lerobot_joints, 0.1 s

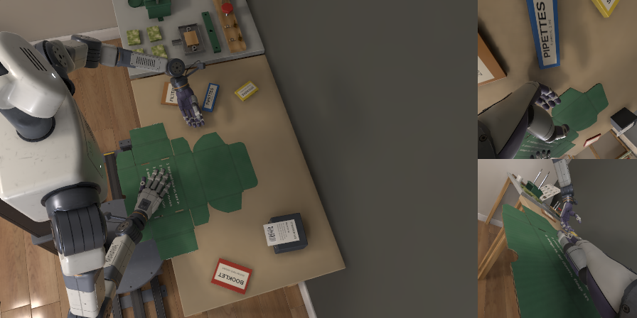R joints -18 26 -56 89 56 12 -52, 226 13 757, 31 35 -88, 58 67 47, 30, tips 55 104 74, 26 144 97, 4 154 102, -17 144 98, -39 121 88. L joints 16 42 -38 68 102 -57 72, 483 217 850, 6 -99 -11, -15 -11 98, 45, tips 15 -17 125, 21 -77 125, 4 -77 125, -12 -78 122, -27 -80 109. Torso joints 866. Base. Camera 258 -514 2268, 20 34 -92, 94 -35 8
{"right_j1.pos": -17.6, "right_j2.pos": 26.4, "right_j3.pos": -55.5, "right_j4.pos": 89.5, "right_j5.pos": 56.3, "right_j6.pos": 11.7, "right_j7.pos": -51.7, "right_grip.pos": 31, "right_thumb_x.pos": 55.5, "right_thumb_y.pos": 104.0, "right_thumb_z.pos": 74.1, "right_index_x.pos": 26.3, "right_index_y.pos": 143.6, "right_index_z.pos": 97.0, "right_middle_x.pos": 3.8, "right_middle_y.pos": 153.6, "right_middle_z.pos": 101.6, "right_ring_x.pos": -17.3, "right_ring_y.pos": 144.3, "right_ring_z.pos": 97.8, "right_little_x.pos": -39.2, "right_little_y.pos": 120.7, "right_little_z.pos": 88.2, "left_j1.pos": 16.4, "left_j2.pos": 41.5, "left_j3.pos": -38.3, "left_j4.pos": 68.2, "left_j5.pos": 102.4, "left_j6.pos": -56.8, "left_j7.pos": 72.3, "left_grip.pos": 47, "left_thumb_x.pos": 15.2, "left_thumb_y.pos": -16.9, "left_thumb_z.pos": 124.5, "left_index_x.pos": 20.9, "left_index_y.pos": -76.8, "left_index_z.pos": 125.2, "left_middle_x.pos": 3.9, "left_middle_y.pos": -77.5, "left_middle_z.pos": 125.1, "left_ring_x.pos": -12.3, "left_ring_y.pos": -78.4, "left_ring_z.pos": 121.7, "left_little_x.pos": -27.5, "left_little_y.pos": -79.8, "left_little_z.pos": 109.4, "t1.pos": 866.5, "forward.pos": 0.0, "left.pos": 0.0, "turn_left.pos": 0.0}

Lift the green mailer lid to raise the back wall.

{"right_j1.pos": -14.8, "right_j2.pos": 26.3, "right_j3.pos": -59.1, "right_j4.pos": 85.7, "right_j5.pos": 55.5, "right_j6.pos": 14.8, "right_j7.pos": -48.7, "right_grip.pos": 31, "right_thumb_x.pos": 55.3, "right_thumb_y.pos": 104.0, "right_thumb_z.pos": 74.2, "right_index_x.pos": 26.3, "right_index_y.pos": 143.6, "right_index_z.pos": 97.0, "right_middle_x.pos": 3.9, "right_middle_y.pos": 153.7, "right_middle_z.pos": 101.5, "right_ring_x.pos": -17.3, "right_ring_y.pos": 144.4, "right_ring_z.pos": 97.6, "right_little_x.pos": -40.0, "right_little_y.pos": 123.5, "right_little_z.pos": 84.2, "left_j1.pos": 16.3, "left_j2.pos": 41.4, "left_j3.pos": -38.2, "left_j4.pos": 68.0, "left_j5.pos": 102.5, "left_j6.pos": -56.8, "left_j7.pos": 71.9, "left_grip.pos": 48, "left_thumb_x.pos": 15.3, "left_thumb_y.pos": -16.0, "left_thumb_z.pos": 124.6, "left_index_x.pos": 20.9, "left_index_y.pos": -77.3, "left_index_z.pos": 125.3, "left_middle_x.pos": 3.7, "left_middle_y.pos": -77.8, "left_middle_z.pos": 125.2, "left_ring_x.pos": -12.4, "left_ring_y.pos": -78.2, "left_ring_z.pos": 121.6, "left_little_x.pos": -27.4, "left_little_y.pos": -80.1, "left_little_z.pos": 109.4, "t1.pos": 866.6, "forward.pos": -0.1, "left.pos": 0.2, "turn_left.pos": 0.0}
